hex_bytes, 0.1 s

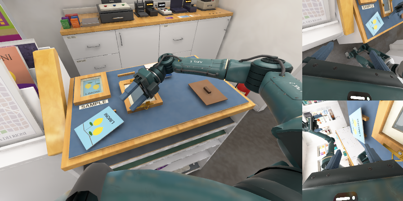R -80 347 325, -68 37 -64, 29 93 23, 70. L -487 255 121, 45 81 38, 89 -36 -28, 110. Base. Head -20 46. Camera 440, 0 72 70, 100 0 0

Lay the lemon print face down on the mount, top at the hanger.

80181887D8008008005E0800800800800800800000800800800800800
